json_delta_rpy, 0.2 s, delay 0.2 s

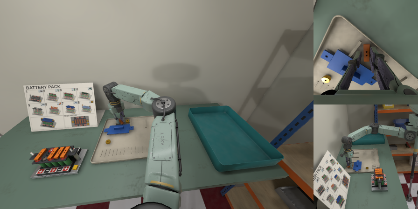R 822 179 31, 0 0 -100, 62 -79 0, 23. Base. Camera 243 -11 562, 81 -10 -58, -12 -99 0

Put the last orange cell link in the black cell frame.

{"arm": {"rotation": {"roll": 0.2, "pitch": 0.0, "yaw": 0.0}}}
